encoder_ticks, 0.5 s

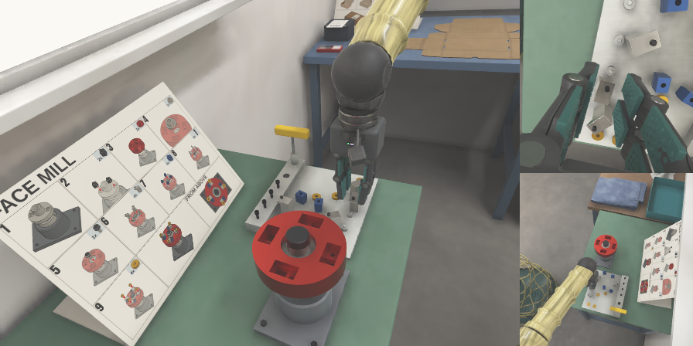R joints 116 33 57 112 -75 -66 -7, 678 -75 81, 0 1 -100, 97 -24 0, 28. Torso joints 569. Base. Camera 658 434 522, 30 -73 -61, -95 -28 -14
3366,2423,2701,3317,1191,1296,1969,28,569,0,0,2048

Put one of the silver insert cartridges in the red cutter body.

3356,2415,2688,3314,1179,1308,1980,28,569,0,0,2048
